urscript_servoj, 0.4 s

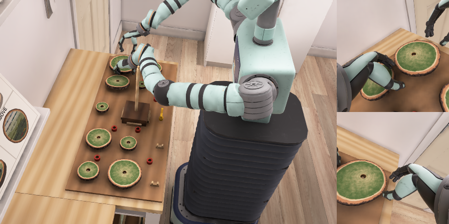R joints 73 81 -94 98 56 -25 92, 553 -346 55, 8 33 -94, 98 -22 0, 38, tips 12 14 105, 20 65 106, 5 65 105. L joints 80 1 -74 59 58 -68 108, 534 -194 49, -7 -32 -94, -100 3 6, 51, tips 13 -7 105, 18 -71 105, 4 -71 105. Torso joints 243. Base. Camera 347 1019 1083, -2 -69 -72, -99 -8 10
servoj([1.2739, 1.4083, -1.6478, 1.7075, 0.9798, -0.4302, 1.6035]) # right
rq_move(134) # right
set_thumb([0.012, 0.014, 0.105]) # right
set_index([0.020, 0.065, 0.106]) # right
set_middle([0.005, 0.065, 0.105]) # right
servoj([1.4035, 0.0166, -1.2870, 1.0238, 1.0091, -1.1943, 1.8826]) # left
rq_move(92) # left
set_thumb([0.013, -0.007, 0.105]) # left
set_index([0.018, -0.071, 0.105]) # left
set_middle([0.004, -0.071, 0.105]) # left
set_torso([0.243])
set_base([0.000, 0.000, 0.0000])

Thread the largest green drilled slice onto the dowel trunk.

rq_move(133) # right
set_index([0.020, 0.065, 0.105]) # right
set_middle([0.005, 0.064, 0.105]) # right
servoj([1.4728, -0.0345, -1.3490, 0.8462, 1.0084, -1.0386, 1.8245]) # left
rq_move(93) # left
set_index([0.017, -0.072, 0.106]) # left
set_base([0.000, 0.000, -0.0001])
